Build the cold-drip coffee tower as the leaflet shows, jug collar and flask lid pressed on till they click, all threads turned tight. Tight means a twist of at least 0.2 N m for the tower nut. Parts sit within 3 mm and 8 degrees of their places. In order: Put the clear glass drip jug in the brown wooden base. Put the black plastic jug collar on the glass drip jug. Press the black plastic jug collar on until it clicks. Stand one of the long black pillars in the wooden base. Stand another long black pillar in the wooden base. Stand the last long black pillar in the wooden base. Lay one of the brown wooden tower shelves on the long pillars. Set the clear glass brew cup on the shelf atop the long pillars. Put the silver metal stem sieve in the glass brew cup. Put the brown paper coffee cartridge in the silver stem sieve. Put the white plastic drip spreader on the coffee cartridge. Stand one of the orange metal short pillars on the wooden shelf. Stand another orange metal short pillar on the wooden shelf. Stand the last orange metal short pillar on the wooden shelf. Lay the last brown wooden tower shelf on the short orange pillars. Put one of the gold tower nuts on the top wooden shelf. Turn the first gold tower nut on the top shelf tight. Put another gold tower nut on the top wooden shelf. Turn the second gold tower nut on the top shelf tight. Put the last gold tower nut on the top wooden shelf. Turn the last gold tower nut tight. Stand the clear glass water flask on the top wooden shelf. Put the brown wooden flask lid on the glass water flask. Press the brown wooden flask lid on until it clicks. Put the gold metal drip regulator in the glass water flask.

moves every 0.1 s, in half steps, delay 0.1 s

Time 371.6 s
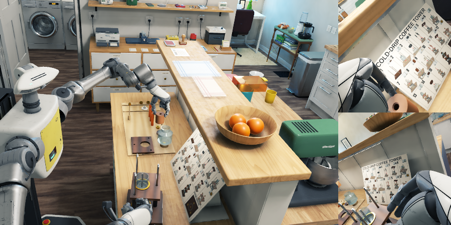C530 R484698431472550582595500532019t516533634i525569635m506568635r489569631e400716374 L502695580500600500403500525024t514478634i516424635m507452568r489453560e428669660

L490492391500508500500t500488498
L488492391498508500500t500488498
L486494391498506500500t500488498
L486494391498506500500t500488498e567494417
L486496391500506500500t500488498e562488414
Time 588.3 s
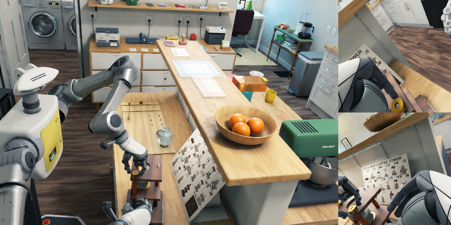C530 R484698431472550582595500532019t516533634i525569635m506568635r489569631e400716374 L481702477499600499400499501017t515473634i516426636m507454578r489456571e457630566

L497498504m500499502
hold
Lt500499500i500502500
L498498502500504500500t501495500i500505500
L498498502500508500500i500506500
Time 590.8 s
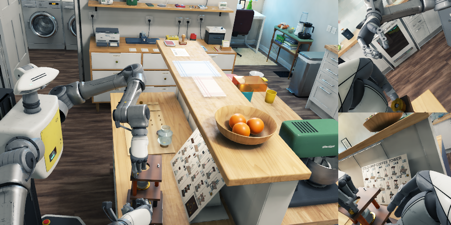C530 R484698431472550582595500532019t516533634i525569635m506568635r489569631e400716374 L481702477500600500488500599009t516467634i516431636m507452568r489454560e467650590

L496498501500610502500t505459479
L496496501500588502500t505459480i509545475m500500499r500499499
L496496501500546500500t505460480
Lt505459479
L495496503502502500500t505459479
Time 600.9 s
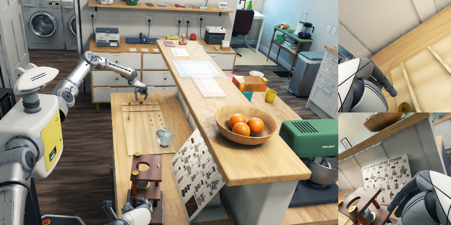C530 R484698432472550582595500532019t516533634i525569635m506568635r489569631e400716374 L466758738500600500406500466026t514479634i516420636m507453580r489457571e388669675

L498498498
hold
L498500498t501496500i500503500
L498510498t500497500
L498520498t501487498i501512498m500500499r500500499
L498522500t500498500i500502500m499500500r501500500
L500518500t500493499i500507499r500500499
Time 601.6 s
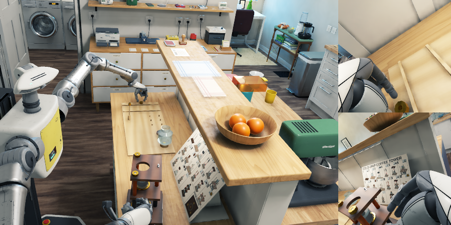C530 R484698432472550582595500532019t516533634i525569635m506568635r489569631e400716374 L466761738500600499406500466015t515471634i517427635m507453580r489457571e389670675

L500512498t499503501i499497501m500500501r500500501
L498506498
hold
hold
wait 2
L498500500502500500500t501497500i500503500
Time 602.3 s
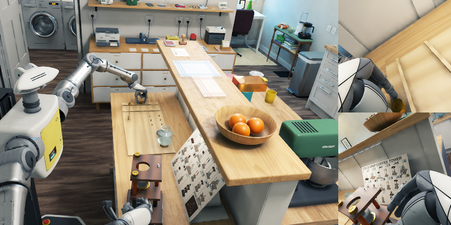C530 R484698432472550582595500532019t516533634i525569635m506568635r489569631e400716374 L466764738500600500406500466018t515473634i516425636m507453580r489457572e390672675

Lt501494500i500506500
L498500498t501494500i500506500
Lt501495500i500507500
Lt500499499i500503499
Lt500494498i501508498m500500499r500500498
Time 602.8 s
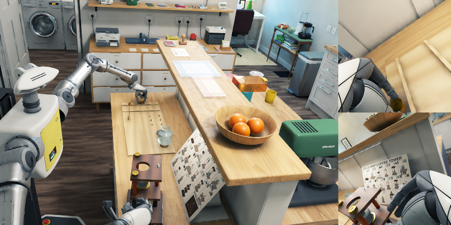C530 R484698432472550582595500532019t516533634i525569635m506568635r489569631e400716374 L466764738500600500406500466011t515468635i516430636m507453580r489457572e390672675

Lt501488496i502513496m500500496r500500497
L498494500t501484496i502514496r500500497
L499478496t501485496m500500496r500500497
L500460486500502500500t501485496i502514496m500500497r500500497
L504446462500504500500t501485496m500500497r500500497
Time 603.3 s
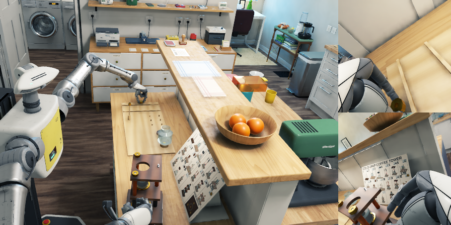C530 R484698432472550582595500532019t516533634i525569635m506568635r489569631e400716374 L466762737500600500406500466009t516467634i516432636m507453576r489457568e389671675

L507440438500504500500t501485496m500500497r500500497
L509442416500504498500t501485496m500500497r500499497
L510446404498506498500t501486496m500500497r500499497
L513452399498506500500t501486496m500500497r500499497
L514454397498506500500t501486496m500500497
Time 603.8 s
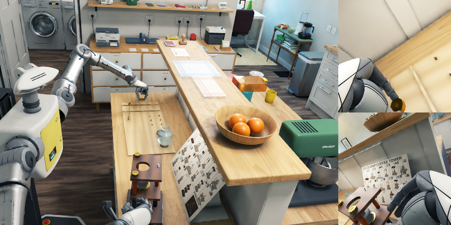C530 R484698431472550582595500532019t516533634i525569635m506568635r489569631e400716374 L469748718500600501404500471009t516467634i516432636m507452571r489456563e378658673

L514458395498508500500t501486496m500500497r500499498
L514458397498508500500t501486496m500499498
L514460397498508500500t501486496r500498499e479488495
L514462397498508500500t501486496
L516462395498508500500t501486496
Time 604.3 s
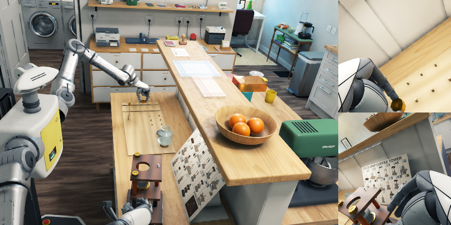C530 R484698431472550582595500532019t516533634i525569635m506568635r489569631e400716374 L473737691500600501403500477010t516467634i516432636m507452568r489454560e369651670

L514464397498508500500t501486496
L514466395498508500500t501486496
L514466395498510500500t501486496
L514466395498510500500t501486496
L514466395500510500500t501486496
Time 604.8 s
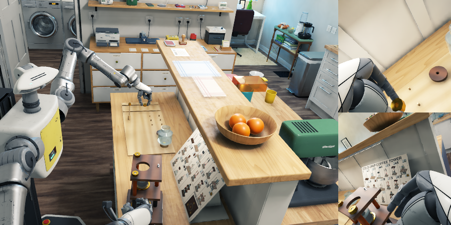C530 R484698431472550582595500532019t516533634i525569635m506568635r489569631e400716374 L477728663500600501401501484010t516467634i516432636m507451568r489453560e368649669

L514468395500510502500t501486496
L514466395498512502500t501486496
L514468395498512500500t501486496
L514468395498512500500t501486496
L514468395500512500500t500486496
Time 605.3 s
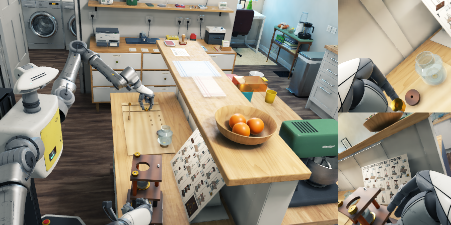C530 R484698431472550582595500532019t516533634i525569635m506568635r489569631e400716374 L482719635500600501400500494010t516467634i516432636m507451568r489453560e375653671

L514470395500512500500t500486496
L514470395498512500500t500486496
L514470395498512500500t500486496e588526493
L514470395500510500500t500486496
L514470393500512500500t500486496
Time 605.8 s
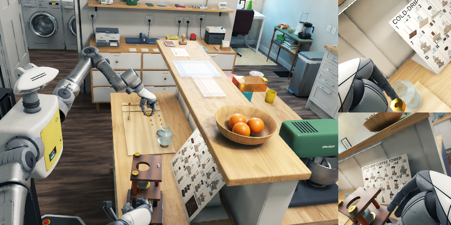C530 R484698431472550582595500532019t516533634i525569635m506568635r489569631e400716374 L486712607500600500400500504010t516467634i516432636m507451568r489453560e393660672

L514472395498512500500t500486496
L514474395498512500500t500486496
L514472393500510500500t500486496
L512472393500510500500t500486496
L512474393500510500500t500486496e601498434
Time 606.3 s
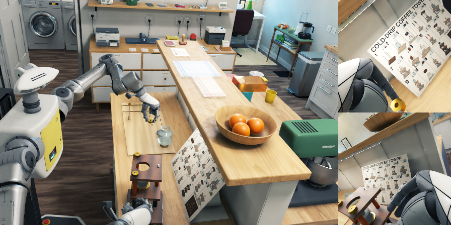C530 R484698431472550582595500532019t516533634i525569635m506568635r489569631e400716374 L490704579500600500401500514010t516467634i516432636m507451568r489453560e421665664

L514476395500510500500t500486496
L514474395498510500500t500486496
L514476395498508500500t500486496
L512476395498508498500t500486496i502515495
L512478395500508498500t500486496
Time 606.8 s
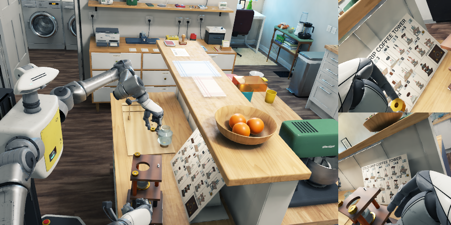C530 R484698431472550582595500532019t516533634i525569635m506568635r489569631e400716374 L495698550500600500403500522010t516467634i516432636m507451568r489453560e446664644

L514478395500508500500t500486496e563488406
L514480395498508500500t500486496e553484405
L512482395498506498500t500486496
L512484395498506498500t500486496
L514486395498506498500t500486496
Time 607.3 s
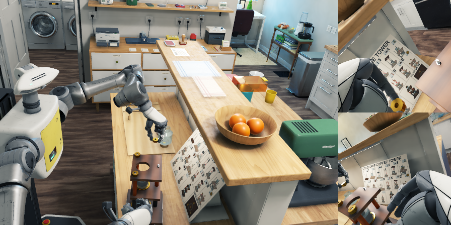C530 R484698431472550582595500532019t516533634i525569635m506568635r489569631e400716374 L499694522500600501404499529010t516468634i516432635m507451568r489453560e462660619

L514488395498506498500t500486496
L513496399498506498500t500486496
L512504409498506498500t500486496
L510514437t500486496e511508439
L505520464t500486496e507512467
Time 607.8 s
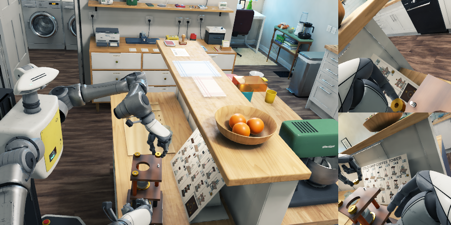C530 R484698431472550582595500532019t516533634i525569635m506568635r489569631e400716374 L503693495500600501406499534010t516468634i516432635m507451568r489453560e469659593

L502514488496502499500t500486496e504510486
Lt500486496
Lt500486496
Lt500486496
Lt500486496
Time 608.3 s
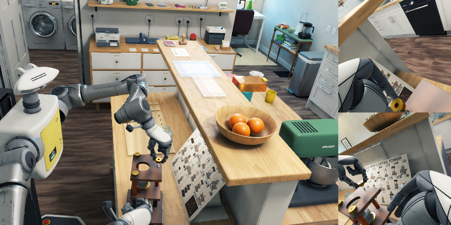C530 R484698431472550582595500532019t516533634i525569635m506568635r489569631e400716374 L504696492500600500406500535010t516468634i516432635m507451568r489453560e470660589

Lt500486496
L497498506t500486496
L497498508t500486496
Lt500486496
Lt500486496
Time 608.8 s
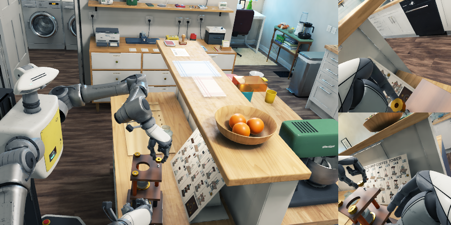C530 R484698431472550582595500532019t516533634i525569635m506568635r489569631e400716374 L504696492500600500406500535010t516468634i516432635m507451568r489453560e470660590

Lt500486496
Lt500486496
L497500504t500486496
L497506504498500500500t500486496
L497510504t500486496
L498512502498500500500t500485496
L498510502t500485496
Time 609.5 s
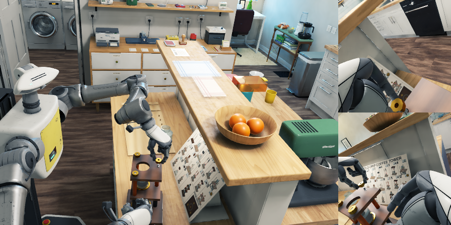C530 R484698431472550582595500532019t516533634i525569635m506568635r489569631e400716374 L504697492500600499406500535010t516468634i516432635m507451568r489453560e470661591

L498510502t500486496
L497508504t500485496
Lt500485496
Lt500485496
L498498502t500485496
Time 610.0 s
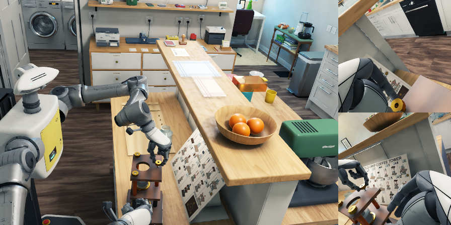C530 R484698431472550582595500532019t516533634i525569635m506568635r489569631e400716374 L504700492500600499406500535010t516468634i516432635m507451568r489453560e470663591

Lt500485496
Lt500485496
Lt500485496
Lt500485496
Lt500485496
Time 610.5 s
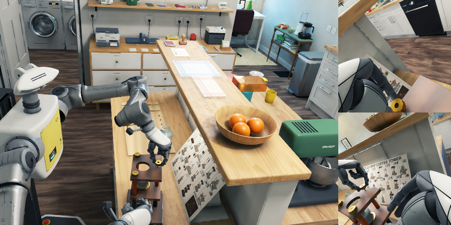C530 R484698431472550582595500532019t516533634i525569635m506568635r489569631e400716374 L504700492500600499406500535010t516468634i516432635m507451568r489453560e470663591

Lt500482494i503517494
L498500502t500480494i503519494
L498504502t500479493i503519493
L497506504t500480493
L497504504t500480493
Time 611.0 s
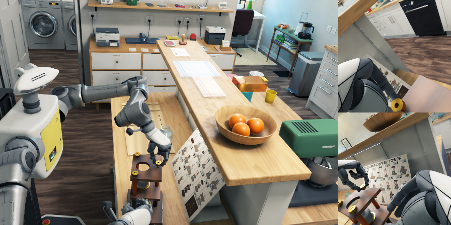C530 R484698431472550582595500532019t516533634i525569635m506568635r489569631e400716374 L504700492500600499406500535009t516467634i516432635m507451568r489453560e471664591

L498502502500502500500t500480494
L498500502500506500500t500480494
Lt500480494
L498500502500504500500t500480494
L498500502500508500500t500480493
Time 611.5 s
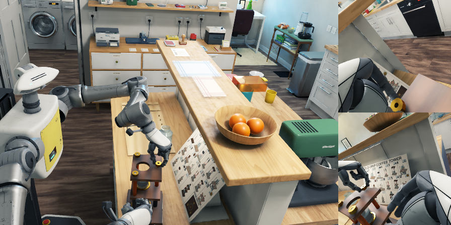C530 R484698431472550582595500532019t516533634i525569635m506568635r489569631e400716374 L504701492500600499407500537009t516467634i516432635m507451568r489453560e471664591

L498498502500520500500t500480493
L498500502500556500500t500480493
L498500502500592500500t500480494
L498498502498610502500t500480494
L498498502498612502500t500480494
